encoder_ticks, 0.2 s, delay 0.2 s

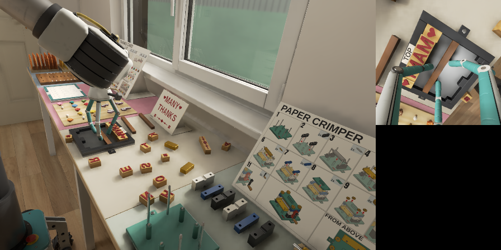R joints 49 28 -81 94 -127 82 66, 394 -24 24, -1 0 -100, -100 0 1, 48, tips 0 -20 199, 31 18 199, -31 18 200. Torso joints 477. Base. Camera 140 -860 495, 56 70 -44, 80 -59 9
2603,2369,1126,3121,607,2983,2799,48,0,-20,199,31,18,199,-31,18,200,477,0,0,2048

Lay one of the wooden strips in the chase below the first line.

2615,2375,1133,3145,619,3003,2807,48,0,-20,199,31,18,199,-31,19,200,477,0,0,2048
